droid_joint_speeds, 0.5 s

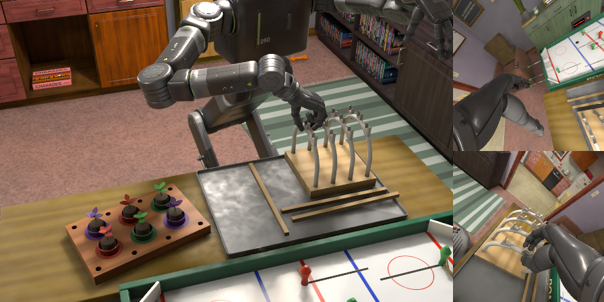R joints 76 53 -67 109 99 -65 -25, 438 -136 183, 1 6 -100, 25 97 6, 18, tips 15 31 124, 24 64 125, 6 64 125, -10 40 66, -21 39 60. L joints 100 10 -48 66 47 -106 38, 599 80 426, -1 0 -100, -100 0 1, 96, tips 15 12 123, 21 -106 124, 4 -106 125, -13 -107 122, -28 -104 102. Torso joints 286. Base. Camera 1406 -931 979, -71 40 -58, 50 87 -2

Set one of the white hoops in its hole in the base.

[-0.01, 0.00, -0.01, 0.00, -0.01, 0.01, -0.01, 0.94, 0.000, 0.001, 0.001, 0.000, -0.012, 0.000, 0.000, -0.013, 0.000, 0.000, 0.000, 0.000, 0.000, 0.000, 0.000, 0.00, 0.00, 0.00, 0.00, 0.00, 0.00, 0.00, 0.00, 0.000, 0.000, 0.000, 0.000, 0.000, 0.000, 0.000, 0.000, 0.000, 0.000, 0.000, 0.000, 0.000, 0.000, 0.000, 0.000, 0.000, 0.000, 0.000]
